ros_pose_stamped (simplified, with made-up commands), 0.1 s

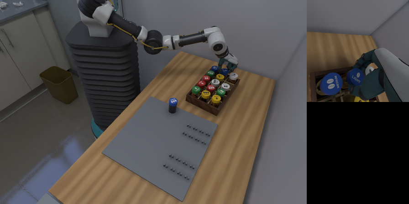R 694 -155 88, 0 0 -100, 95 33 0, 35, tips 15 21 124, 24 70 125, 7 71 126, -10 43 56, -22 42 51. Base. Camera 393 -1068 757, -8 69 -72, 99 11 0
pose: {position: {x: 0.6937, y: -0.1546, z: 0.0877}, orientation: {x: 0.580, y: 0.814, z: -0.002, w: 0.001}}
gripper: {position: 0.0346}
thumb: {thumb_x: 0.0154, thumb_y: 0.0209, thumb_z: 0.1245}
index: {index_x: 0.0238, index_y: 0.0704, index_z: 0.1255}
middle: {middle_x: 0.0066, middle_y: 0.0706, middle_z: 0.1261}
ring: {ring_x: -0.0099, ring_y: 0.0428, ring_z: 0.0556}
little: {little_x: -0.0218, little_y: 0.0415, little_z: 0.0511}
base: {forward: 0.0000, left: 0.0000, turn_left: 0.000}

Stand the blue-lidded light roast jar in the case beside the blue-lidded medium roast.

pose: {position: {x: 0.6937, y: -0.1547, z: 0.0789}, orientation: {x: 0.581, y: 0.814, z: -0.001, w: 0.002}}
gripper: {position: 0.0197}
thumb: {thumb_x: 0.0156, thumb_y: 0.0338, thumb_z: 0.1218}
index: {index_x: 0.0236, index_y: 0.0648, index_z: 0.1243}
middle: {middle_x: 0.0064, middle_y: 0.0638, middle_z: 0.1241}
ring: {ring_x: -0.0100, ring_y: 0.0430, ring_z: 0.0552}
little: {little_x: -0.0212, little_y: 0.0408, little_z: 0.0513}
base: {forward: 0.0001, left: 0.0000, turn_left: 0.000}
